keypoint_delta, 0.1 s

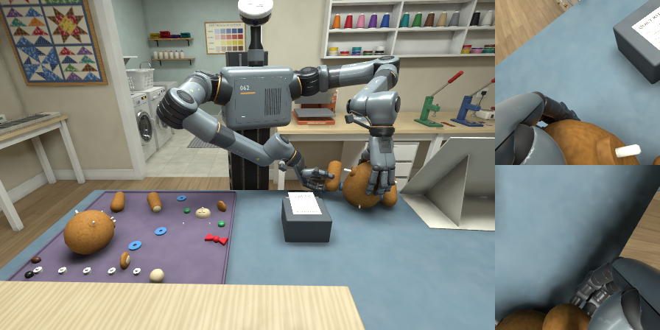R 276 410 742, 94 12 -33, 3 92 40, 43, tips 17 16 124, 26 76 125, 6 76 125, -14 43 56. L 365 353 667, -3 92 40, -4 -40 92, 95, tips 11 9 122, 29 -101 125, 6 -105 124, -17 -99 121. Base. Camera 469, -1 42 91, 100 2 0

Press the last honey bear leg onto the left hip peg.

R507502497500514506499487494t507549480i498474493m500474491r500500500 L502518503500502491497494521t507441498i498532502m500520500r500508501 B500500500
